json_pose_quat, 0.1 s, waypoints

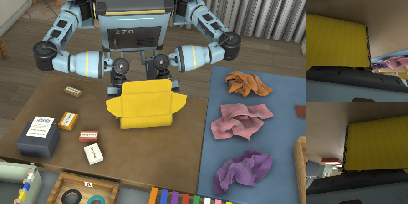R 551 -98 27, 63 -8 -78, -4 99 -13, 17. L 543 114 31, 64 13 -76, -4 99 14, 17. Camera 1501 -99 1033, -71 10 -70, 12 99 2
{"right": {"position": [0.551, -0.098, 0.027], "rotation": [0.330, -0.038, 0.942, -0.056], "gripper": 0.017}, "left": {"position": [0.543, 0.114, 0.031], "rotation": [0.340, 0.006, 0.938, 0.072], "gripper": 0.017}}

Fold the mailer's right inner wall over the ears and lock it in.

{"right": {"position": [0.551, -0.098, 0.010], "rotation": [0.335, -0.041, 0.940, -0.055], "gripper": 0.016}, "left": {"position": [0.544, 0.116, 0.024], "rotation": [0.336, 0.004, 0.939, 0.079], "gripper": 0.015}}
